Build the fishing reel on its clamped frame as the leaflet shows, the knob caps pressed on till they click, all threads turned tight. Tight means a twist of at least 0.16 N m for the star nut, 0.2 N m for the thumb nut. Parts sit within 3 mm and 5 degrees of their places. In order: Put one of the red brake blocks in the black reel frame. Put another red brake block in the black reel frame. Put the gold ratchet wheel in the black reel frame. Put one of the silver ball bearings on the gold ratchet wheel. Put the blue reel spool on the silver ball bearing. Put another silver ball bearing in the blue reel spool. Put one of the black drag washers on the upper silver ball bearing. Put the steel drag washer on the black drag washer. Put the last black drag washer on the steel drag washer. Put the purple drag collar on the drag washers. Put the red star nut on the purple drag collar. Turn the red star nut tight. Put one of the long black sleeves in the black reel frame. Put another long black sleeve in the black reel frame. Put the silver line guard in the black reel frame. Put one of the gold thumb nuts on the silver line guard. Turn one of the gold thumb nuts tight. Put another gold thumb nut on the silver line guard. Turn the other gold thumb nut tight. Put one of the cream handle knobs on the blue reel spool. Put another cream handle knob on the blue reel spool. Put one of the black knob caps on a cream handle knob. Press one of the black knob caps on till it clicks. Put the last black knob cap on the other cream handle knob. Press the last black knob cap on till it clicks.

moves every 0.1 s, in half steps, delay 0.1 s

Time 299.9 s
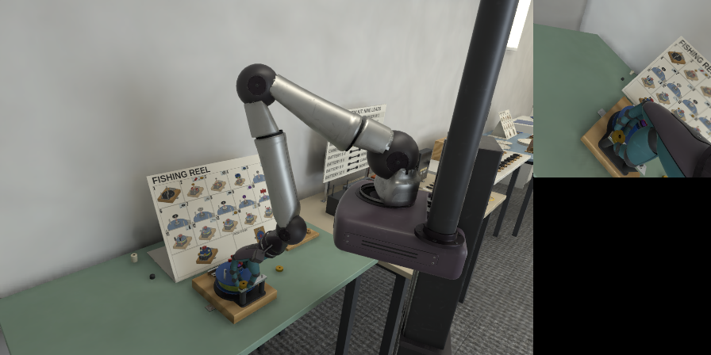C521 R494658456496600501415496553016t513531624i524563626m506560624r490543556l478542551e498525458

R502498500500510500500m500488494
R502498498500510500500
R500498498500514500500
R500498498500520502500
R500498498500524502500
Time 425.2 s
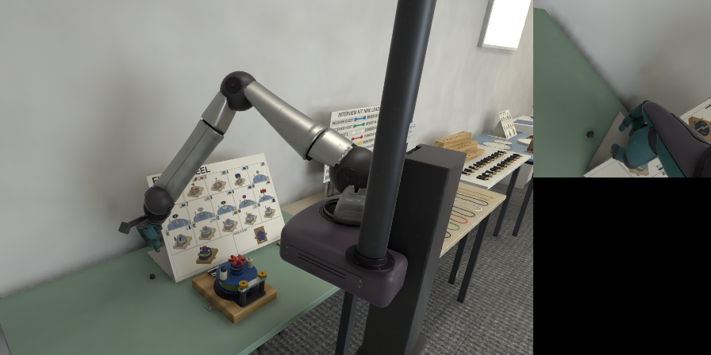C521 R420655489518597519424501565015t515526624i515568625m506544574r490540566l479539559e485533480

R496586502504492498500
R502568500
R504550500
R504528500
hold
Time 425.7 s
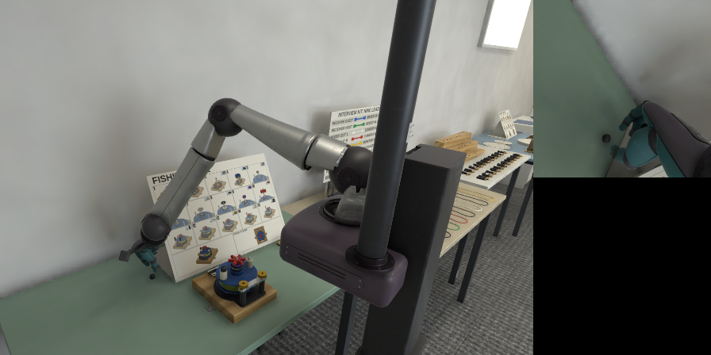C521 R418673490519595523421501561017t515525625i515569625m506544575r490540566l479539560e479548478

hold
hold
hold
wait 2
R502514500
R502528500
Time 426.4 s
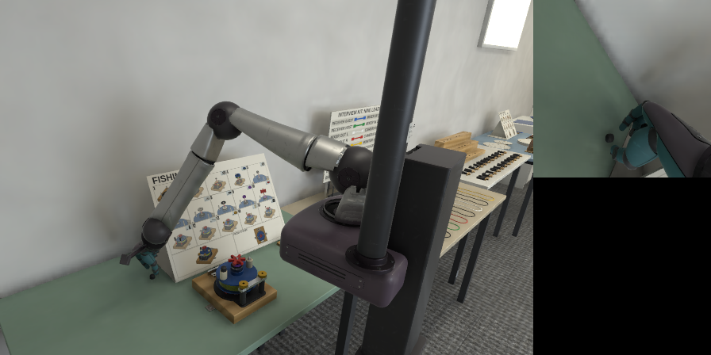C521 R418675490518595524421500561017t515525625i515569625m506544575r490540566l479539560e478550478

R502534500
R502528500e496532504
R502516500
R504508500
hold
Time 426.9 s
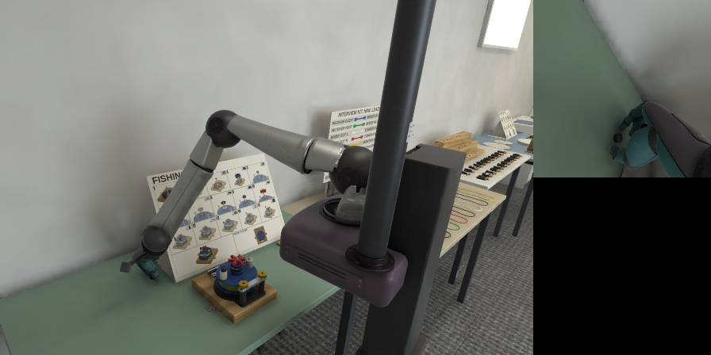C521 R418681489518595523421500561017t515525624i515569625m506544575r490540566l479539560e477555478

hold
Rt500506500i500496500
hold
Ri500496500
Rt501505500i501496500
Rt501505500i501496500
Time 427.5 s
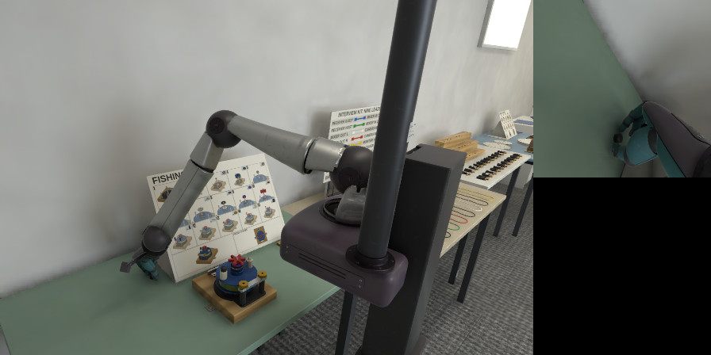C521 R418681489518595523421500561010t514530625i515566625m506543574r490540566l479539560e477556478

Rt501505500i501495500
Rt500505500i500495500
Rt500505500i500494500
Rt500501499i500497499
Rt501505498i501494498m500500499r500500499l500500499
Rt502509497i502490497m500500497r500500497l500500497
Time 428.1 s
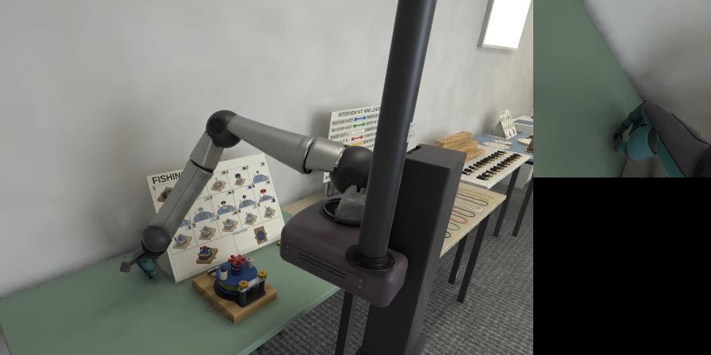C521 R418681490518595524421500561004t515534625i515563626m506544574r490540566l479539560e477556478

Rt501512496i502487496l501500497
Rm500500497r500500497
R504498500m500500497r500500497l501501497
R504480500m500500497r500500497
R504458500m500500497r500500497l500500498
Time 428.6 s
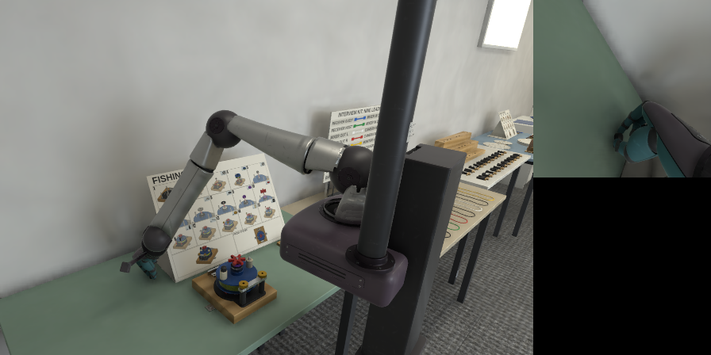C521 R418681489518595524421500561002t515536624i515561625m506544570r490540562l479540555e477555478

R504426500t501507498i501492498m500500497r500500497l500500498
R504406500t501504499i501495499m500500497r500501498
R504388500l500501499
R506380500t501505499i501494498r499502500
R520380500500504500500
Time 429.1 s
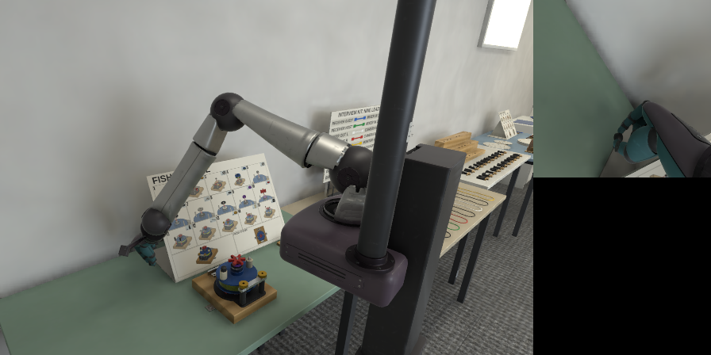C521 R418665489518595524421500561003t515535624i516562626m507544566r490541558l479540553e481542479

R540388498500508500500t501507498i501493498
R570410495500512500500t501509497i501493498r500501499
R596434493500512500500t501510497i501492498m500501498r500501498l500501499
R616462489500512500500t501511497i501490497
R624480489500512498500i501489496m500501498r500501498l500501499
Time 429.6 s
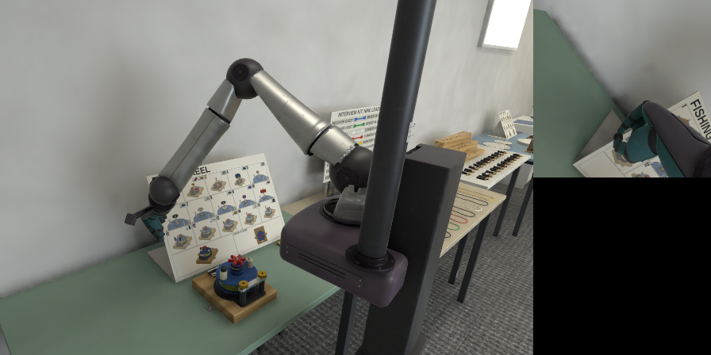C521 R428643488519596523424499565003t515535624i516561625m507544565r490542558l478541552e491521479

R628492489500514498500l500500499e538460504
R628500491500514498500
R628502491500514500500t502512496
R628504489498512500500
R628506489500512498500
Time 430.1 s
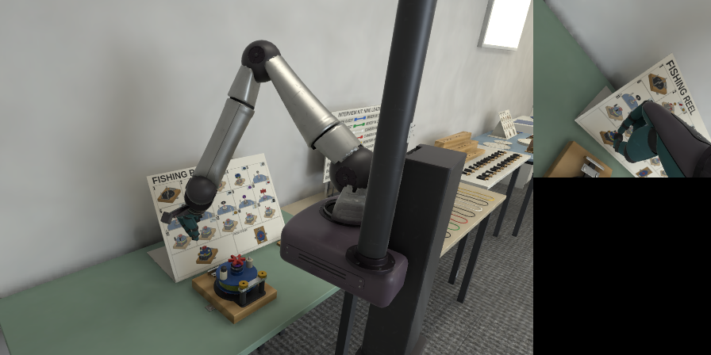C521 R459641486521596521432499573003t515535624i516561625m507545563r490543556l478542551e501511479

R628508489500512498500
R624510489500514498500e510500516
R616512491500512500500t501509497i501491498
R602516491500510500500t501506498i501495499
R586520493500508500500t501504499i501495499m500499501r500499501l501500501
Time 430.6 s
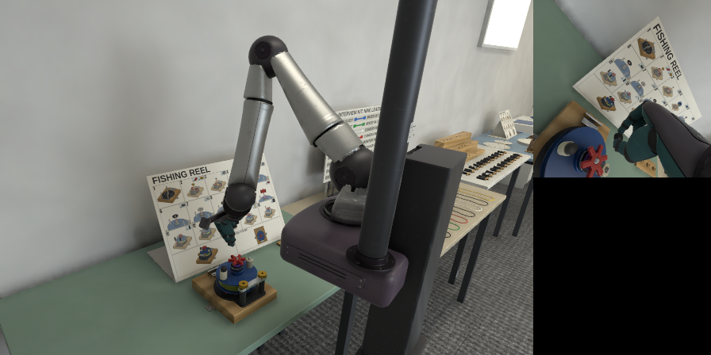C521 R485643483523596518439499579003t515536624i515562625m507545563r490543556l478542551e503511482

R560526495500508500500m500499502r500499502l501499502
R536528496m500499503r500499502
R516522498t500505499r500500502
hold
hold
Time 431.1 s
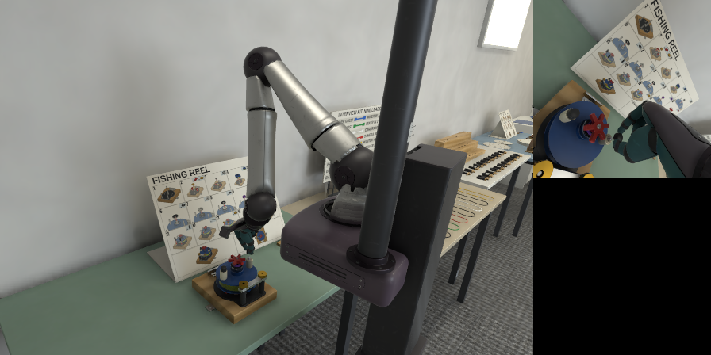C521 R495648482524596517442499581003t515535624i516562626m507544566r490542558l478541553e499516485

hold
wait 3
R504500502
R504502504
R506506504
R504508502
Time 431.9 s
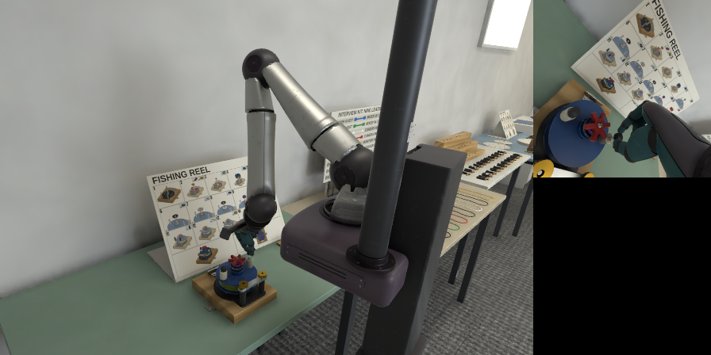C521 R496649482524596517442500581003t515535625i516562626m507544566r490542559l478541553e499517485

R504512500
R502512500
R502514500
R502514500
R504514500
